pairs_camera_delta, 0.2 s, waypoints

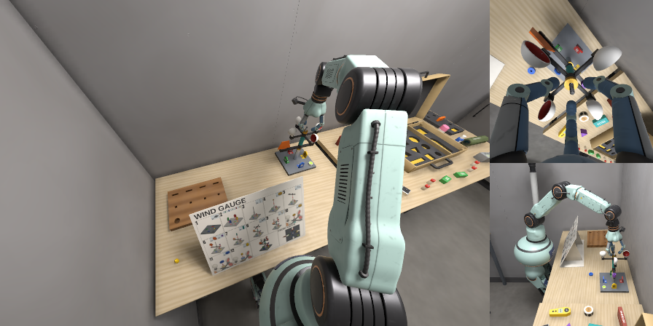R 302 -177 794, 0 57 82, 83 -46 32, 44, tips 0 -30 146, 26 15 147, -26 15 147. Base. Camera 771, 0 -62 -78

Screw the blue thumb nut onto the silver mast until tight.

position x=-3 y=-12 z=-27 rotation rx=+0.0 ry=-1.4 rz=-2.2 grip=+1 thumb thumb_x=+0 thumb_y=+0 thumb_z=+0 index index_x=+1 index_y=+0 index_z=+0 middle middle_x=-1 middle_y=+0 middle_z=+0 | base forward=+0 left=+0 turn_left=+0.0
